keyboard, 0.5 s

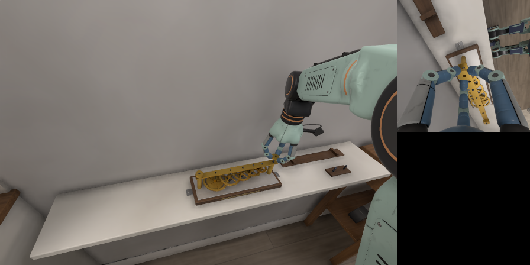R 267 439 414, 0 100 0, -61 0 -79, 18, tips 0 -15 146, 14 9 146, -17 9 146. Base. Camera 558, 0 63 78, 100 0 0

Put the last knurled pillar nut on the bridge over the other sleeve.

> d1 f11 w1 x15
